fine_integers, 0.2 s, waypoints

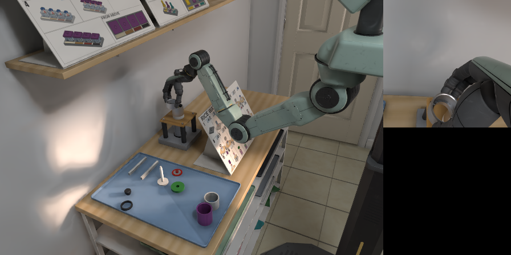R 762 -12 253, 9 24 -97, 95 -31 1, 51, tips 19 20 149, 31 90 150, 8 90 150, -13 51 68. Base. Camera -70 902 877, 53 -66 -53, -80 -59 -6
76228,-1167,25331,-24082,-17477,-3249,5094,1944,1979,14853,3123,8982,14985,832,8985,14957,-1324,5077,6761,0,0,0

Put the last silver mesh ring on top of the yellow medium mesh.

77811,-5269,25317,-23998,-17576,-3238,3653,1987,3308,14659,2976,8326,14886,817,8266,14777,-1320,5004,6818,-12,-1,3
